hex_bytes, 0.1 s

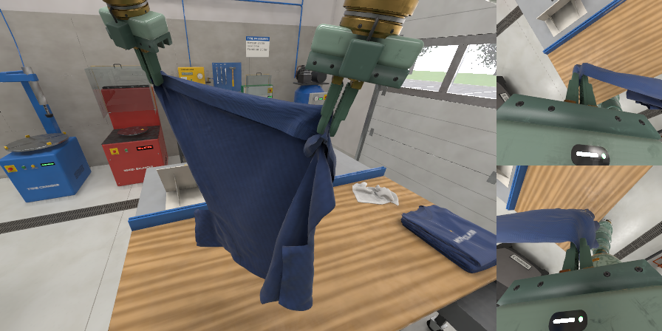R 122 91 294, -12 98 17, 94 17 -31, 5. L -206 39 475, -4 90 43, 89 22 -39, 4. Base. Head 6 29. Camera 1640, 0 48 88, 100 0 0

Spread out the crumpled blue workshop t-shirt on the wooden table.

77479E7F88047F685DFFF8117B6818821809866FAA800800800800800
